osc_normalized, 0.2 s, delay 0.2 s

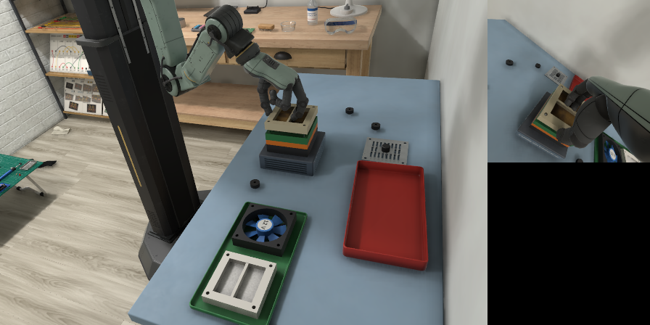R 486 -60 146, 0 0 -100, 99 14 0, 53, tips 19 20 148, 31 92 150, 8 92 149, -13 48 74. Camera 876 -818 623, -46 66 -60, 86 50 -12

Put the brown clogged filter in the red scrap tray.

[0.080, -0.048, 0.042, 0.000, 0.000, 0.000, 0.32, -0.004, -0.053, 0.013, 0.003, 0.026, 0.007, 0.001, 0.026, 0.011, 0.000, 0.004, -0.012]
